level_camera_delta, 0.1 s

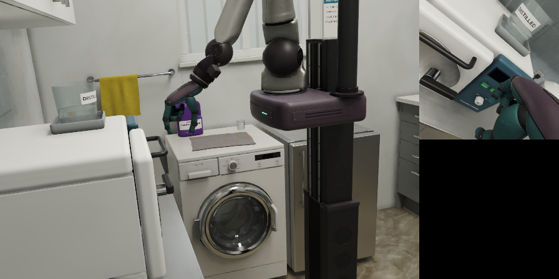R -100 254 1061, -6 100 3, -99 -5 -13, 29, tips 15 17 124, 15 77 125, 6 44 75, -10 40 66, -22 39 60. Camera 564, -2 26 96, 100 7 0

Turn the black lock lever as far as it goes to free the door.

R503512495492489500501t500499500i501500500m500500500r500500499l500500500
